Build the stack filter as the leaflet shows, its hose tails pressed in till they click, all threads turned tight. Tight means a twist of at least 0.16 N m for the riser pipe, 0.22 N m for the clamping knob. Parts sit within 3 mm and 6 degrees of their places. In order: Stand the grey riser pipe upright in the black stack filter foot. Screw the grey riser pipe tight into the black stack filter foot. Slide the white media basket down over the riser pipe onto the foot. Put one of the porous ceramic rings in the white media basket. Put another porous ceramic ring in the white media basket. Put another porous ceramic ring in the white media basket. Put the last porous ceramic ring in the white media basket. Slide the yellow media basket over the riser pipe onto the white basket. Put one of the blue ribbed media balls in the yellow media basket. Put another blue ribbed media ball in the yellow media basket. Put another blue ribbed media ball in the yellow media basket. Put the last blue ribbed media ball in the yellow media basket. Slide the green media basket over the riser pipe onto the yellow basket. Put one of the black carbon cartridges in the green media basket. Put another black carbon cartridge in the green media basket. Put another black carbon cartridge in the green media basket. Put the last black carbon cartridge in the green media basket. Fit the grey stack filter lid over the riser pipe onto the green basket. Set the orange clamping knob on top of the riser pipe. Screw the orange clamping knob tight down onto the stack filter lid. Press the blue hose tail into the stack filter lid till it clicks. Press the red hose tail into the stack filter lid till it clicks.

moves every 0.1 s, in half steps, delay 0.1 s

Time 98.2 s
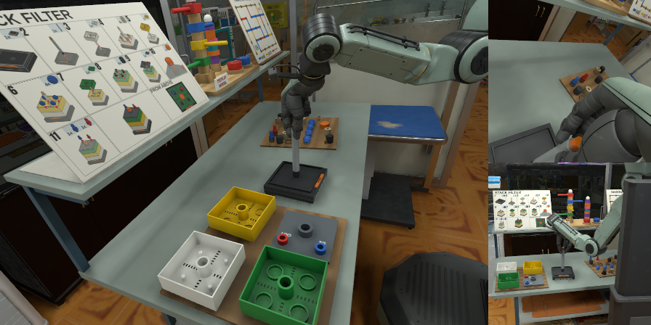C531 R525580419499600492486507599010t520540648i531567650m508572649r487552568e617541406

Rt500506499i499497499m500497499
R506498501500496498500t500501500i500499500m500499500r500500501
R507498503499484496500t500499500i500501500m500501500r500500501
R504500501499464496500
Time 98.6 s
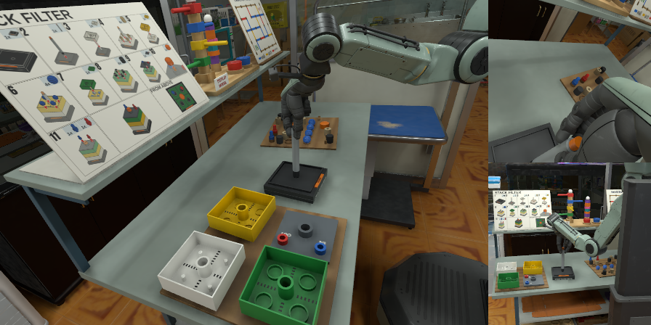C531 R525580419500600492483508598012t520539648i531568650m508572650r487552568e617541407

R504500501500446498500t500499500i500501500m500501500
R504500501500430500500t500499500m500502500
R504500499500422500500t500495500i499504499m500505500
R502500500500422500500t500494500i500509499m500505500r500498505
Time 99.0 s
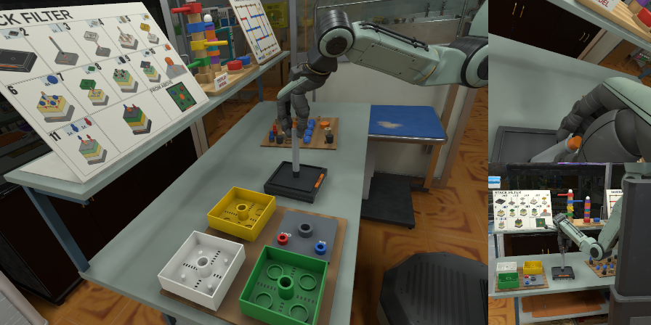C531 R526580419505600493443509582016t520538648i532571651m508574649r487552568e624545409

R502500498500426502500i499510498m500504500r500497508
R502500500500428502500t500499500i499507499r500497508
R500500500500428500500i499502500m500501500r500499506
R500500500498428500500i500499501r500500504
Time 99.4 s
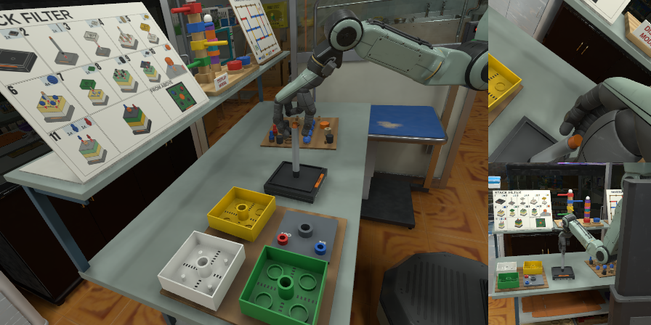C531 R526580419509600498406509533028t520533648i530581649m508579649r487548577e632549415

R500500500498428500500i500498501
R500500500500430502500
R500500500500430500500r500500501
R500500498498428500500
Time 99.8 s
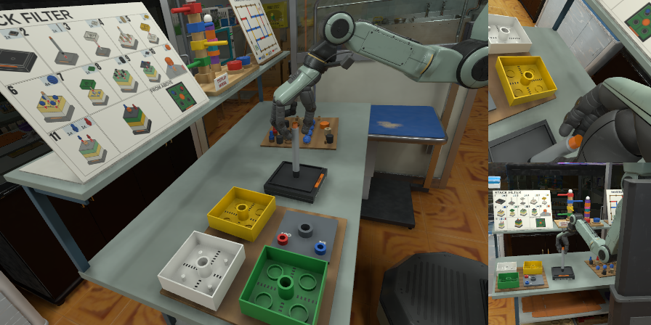C531 R526580419508600502401509486027t520533648i531579650m508579649r487549579e632549418

R500498500498428500500
R500500502500428500500
R500500500500424498500
R502500498500420498500
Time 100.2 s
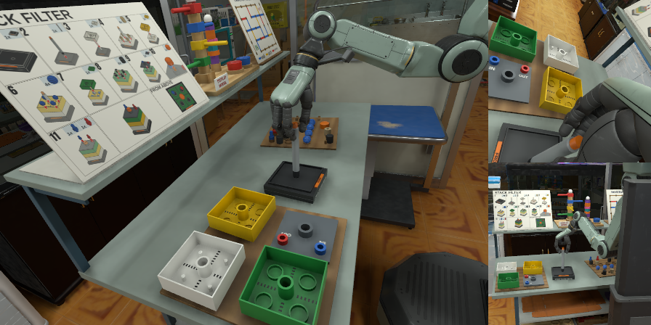C531 R526580419506600507424509436027t520533648i530579650m508579649r487549580e625545423

R500500500500418500500
R500500500500416498500i500499500
R500498500500424498500t500503500i500496500m500497500
R500498500500438500500t500502500i500499500m500499500r500500499
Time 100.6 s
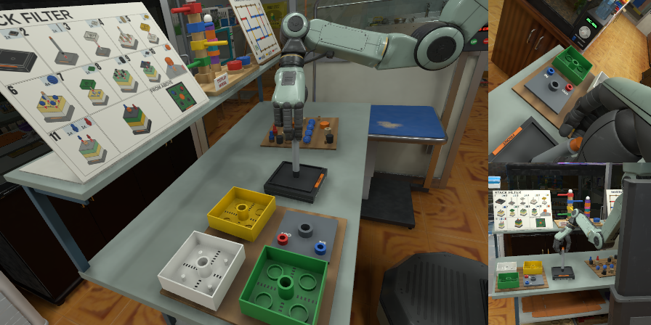C531 R526580419502600509475509404026t520533648i530579650m508579649r487549580e612538427

R502500500500462500500t500499500r500499500
R502500500500486498500t500501500i500497500m500498500r500499500
Rt500503500i500495500m500496500r500500501
Rm500496500
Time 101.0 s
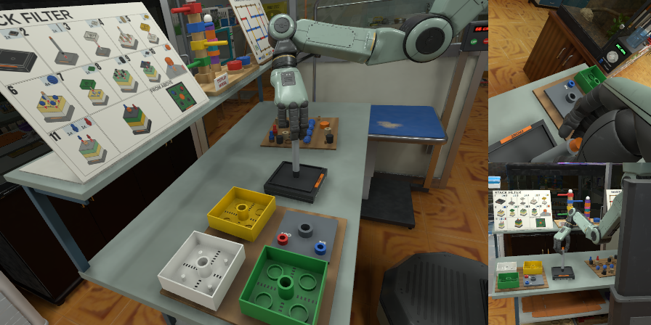C531 R526580419500600509499509400022t520535648i531576650m508576650r487548580e605532428

Rt500504500i500495500m500496500
Rt499503500i500495500m500496500
Rt499503500i500495500m500499500
Rt499498500i500495500m500501500
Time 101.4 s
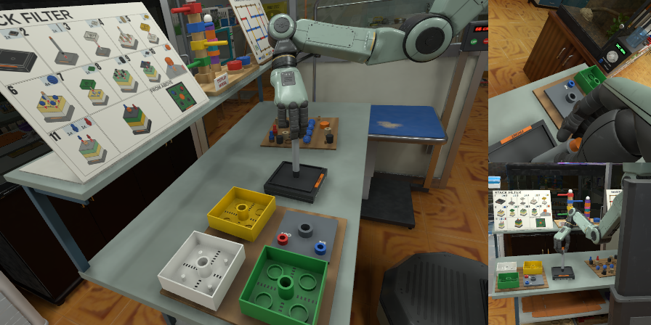C531 R526580419500600509498509400014t520538649i531570650m508572650r487548580e605532428

Rt500501500i500499500m500499500
Rt500506499i500498499m500496499r500500498
Rt501508498i499497498r500500496
Rt501508498i499496498m500496498
R500500500500518500500m500495498r500500496
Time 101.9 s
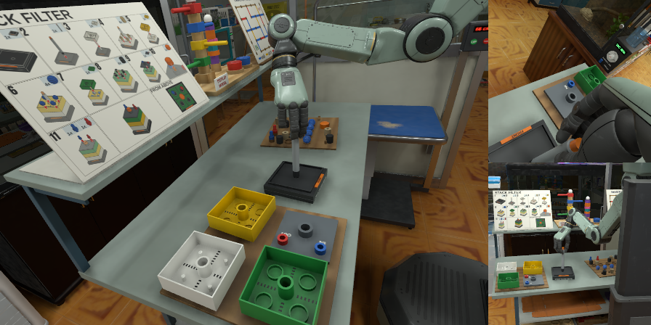C531 R526580419500600509498509400012t520539649i531568650m508572650r487548578e605532428

R500500500500544500500r500500497
R500500500500566500500r500500497
R500500502500578500500t500509498i499496499r500500497
R500500502500582502500t501510497i499495499m499494498r500501497
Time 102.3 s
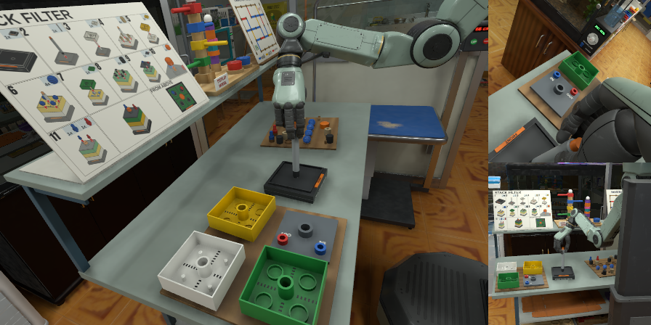C531 R526580419504600508462509408011t520540648i531568650m509572650r487548574e615539426

R500500502500582502500t501511497i499494498m499493497r500501497
R500500502500580500500r500501497
R500500502500576500500t501511497i499493498m500491497r500501497
R501500504500574502500
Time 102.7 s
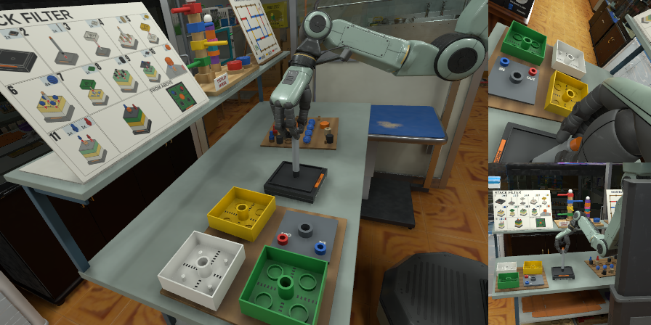C531 R526580419507600505420509441010t520541648i531567650m508573650r487549570e624545423

R501500504502572502500
R503500504502572500500r500502499
R503500504500572500500
R503500504500570500500
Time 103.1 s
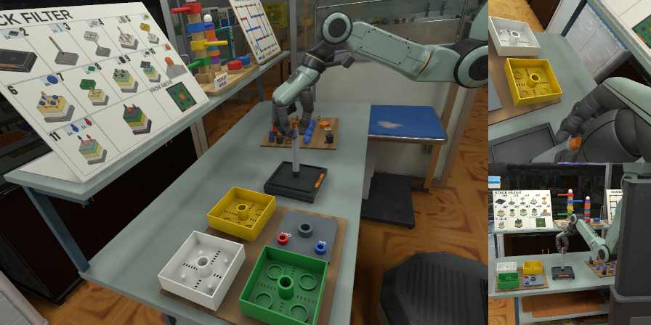C531 R526580419508600501401508492010t520541648i531568650m509573650r487551568e632549418

R503500504502570500500
R503500504502572498500
R505500503502572498500
R505502503502572498500
